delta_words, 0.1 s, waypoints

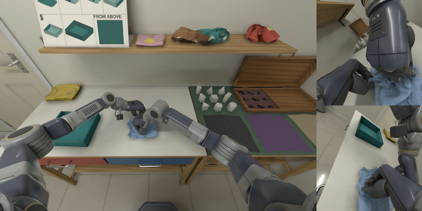R -94 599 376, 6 100 -3, -90 6 42, 0, tips 14 37 125, 21 50 125, 4 48 126, -12 47 121, -28 49 109. L -104 598 487, 19 98 9, -89 21 -40, 1, tips 14 -36 124, 20 -52 126, 4 -51 126, -13 -46 122, -27 -49 110. Base. Head 0 46. Camera 1446, 0 72 69, 100 0 0

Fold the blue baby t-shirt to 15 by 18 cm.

R right 1 up 1 tipaway 0t503526489i498486494m501494496r500500500l500502501 L right 1 up 1 tipaway 0 close 1t503477491i500512495m501508496r500500500l500500500 B500500500 E500499
